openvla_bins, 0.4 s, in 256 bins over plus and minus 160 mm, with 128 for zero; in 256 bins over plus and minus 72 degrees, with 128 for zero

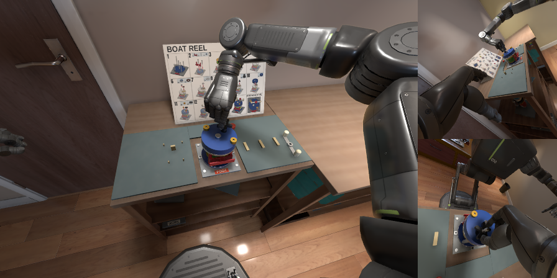R 43 -50 463, -4 66 75, -32 70 -63, 8, tips 15 30 124, 16 60 125, 7 45 64, -10 43 57, -22 41 52. L -415 59 292, 36 34 87, -70 71 1, 96, tips 15 12 123, 21 -106 124, 4 -106 125, -13 -107 122, -28 -104 102. Base. Head -13 40. Camera 461, 4 -65 -76

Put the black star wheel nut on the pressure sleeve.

129 127 129 126 154 158 0 128 129 128 128 127 127 128 128 128 128 128 128 128 128 128 128 128 128 128 128 128 255 128 128 128 128 128 128 128 128 128 128 128 128 128 128 128 128 128 128 128 128
